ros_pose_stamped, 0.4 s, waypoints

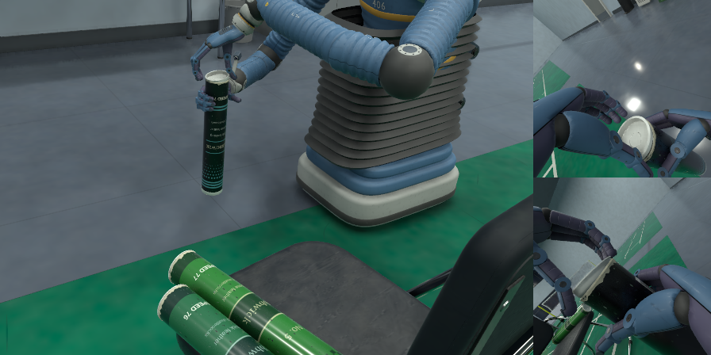R 687 -7 500, 17 98 7, 98 -17 -4, 62, tips 11 5 145, 23 84 141, 7 81 142, -9 85 137. L 696 -30 569, 0 -7 -100, -93 36 -3, 81, tips 14 2 142, 23 -94 142, 6 -94 142, -11 -102 137. Camera 1385 1251 1080, -49 -71 -50, -84 53 7
right_pose: {position: {x: 0.6869, y: -0.0068, z: 0.5005}, orientation: {x: -0.532, y: -0.428, z: -0.550, w: 0.480}}
right_gripper: {position: 0.0621}
right_thumb: {thumb_x: 0.0107, thumb_y: 0.0055, thumb_z: 0.1449}
right_index: {index_x: 0.0225, index_y: 0.0844, index_z: 0.1408}
right_middle: {middle_x: 0.0073, middle_y: 0.0807, middle_z: 0.1417}
right_ring: {ring_x: -0.0090, ring_y: 0.0852, ring_z: 0.1374}
left_pose: {position: {x: 0.6965, y: -0.0299, z: 0.5688}, orientation: {x: 0.565, y: -0.825, z: 0.030, w: 0.018}}
left_gripper: {position: 0.0813}
left_thumb: {thumb_x: 0.0141, thumb_y: 0.0024, thumb_z: 0.1422}
left_index: {index_x: 0.0227, index_y: -0.0941, index_z: 0.1421}
left_middle: {middle_x: 0.0058, middle_y: -0.0938, middle_z: 0.1423}
left_ring: {ring_x: -0.0105, ring_y: -0.1025, ring_z: 0.1374}

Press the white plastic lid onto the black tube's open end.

right_pose: {position: {x: 0.6867, y: -0.0065, z: 0.5008}, orientation: {x: -0.533, y: -0.430, z: -0.550, w: 0.479}}
right_gripper: {position: 0.0474}
right_thumb: {thumb_x: 0.0107, thumb_y: 0.0155, thumb_z: 0.1460}
right_index: {index_x: 0.0219, index_y: 0.0724, index_z: 0.1396}
right_middle: {middle_x: 0.0070, middle_y: 0.0793, middle_z: 0.1416}
right_ring: {ring_x: -0.0088, ring_y: 0.0838, ring_z: 0.1370}
left_pose: {position: {x: 0.6971, y: -0.0305, z: 0.5652}, orientation: {x: 0.564, y: -0.825, z: 0.035, w: 0.015}}
left_gripper: {position: 0.0798}
left_thumb: {thumb_x: 0.0143, thumb_y: 0.0003, thumb_z: 0.1429}
left_index: {index_x: 0.0228, index_y: -0.0939, index_z: 0.1421}
left_middle: {middle_x: 0.0058, middle_y: -0.0945, middle_z: 0.1418}
left_ring: {ring_x: -0.0104, ring_y: -0.1020, ring_z: 0.1370}
